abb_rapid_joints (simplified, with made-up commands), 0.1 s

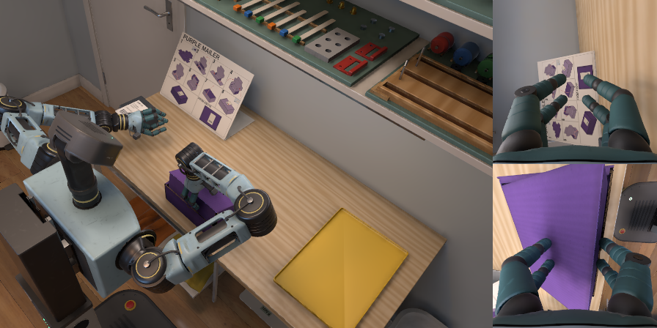R joints 112 24 -105 115 -87 76 90, 409 -27 906, 21 0 -98, -98 0 -21, 66, tips 19 -41 131, 19 42 131, -19 42 131, -19 -41 131. L joints 54 94 -81 115 66 14 14, 534 335 917, 88 -44 -20, -18 9 -98, 23, tips 18 20 131, 19 -20 131, -19 -19 131, -19 20 131. Torso joints 608. Base. Camera -202 -689 2031, 53 43 -73, 69 -72 8
T_ROB_R: MoveAbsJ [111.6,24.1,-105.4,115.0,-87.1,76.0,89.7], v10, fine, tool0;
T_ROB_R: g_MoveTo 66.4;
T_ROB_R: Set_thumb [18.6,-40.7,131.2];
T_ROB_R: Set_index [18.6,41.9,131.1];
T_ROB_R: Set_middle [-18.6,41.9,131.2];
T_ROB_R: Set_ring [-18.6,-40.9,131.0];
T_ROB_L: MoveAbsJ [54.1,94.5,-80.9,115.1,65.6,13.9,13.6], v10, fine, tool0;
T_ROB_L: g_MoveTo 23.2;
T_ROB_L: Set_thumb [18.2,19.5,130.8];
T_ROB_L: Set_index [18.6,-19.9,131.1];
T_ROB_L: Set_middle [-18.6,-19.5,131.1];
T_ROB_L: Set_ring [-18.6,19.6,131.2];
Set_torso [608.3];
Set_base [0.0,0.0,0.0];

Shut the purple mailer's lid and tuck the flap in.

T_ROB_R: MoveAbsJ [108.7,23.4,-104.6,107.9,-78.0,77.9,81.7], v300, fine, tool0;
T_ROB_R: g_MoveTo 64.4;
T_ROB_R: Set_thumb [18.6,-40.7,131.4];
T_ROB_R: Set_index [18.6,40.2,131.2];
T_ROB_R: Set_middle [-18.6,39.3,131.2];
T_ROB_R: Set_ring [-18.6,-40.3,131.2];
T_ROB_L: MoveAbsJ [54.2,94.4,-80.9,115.1,65.5,13.8,13.7], v10, fine, tool0;
T_ROB_L: g_MoveTo 23.9;
T_ROB_L: Set_thumb [18.2,19.8,130.9];
T_ROB_L: Set_index [18.6,-20.5,130.5];
T_ROB_L: Set_middle [-18.6,-19.8,130.8];
T_ROB_L: Set_ring [-18.6,20.1,130.8];
Set_base [0.1,0.0,0.0];
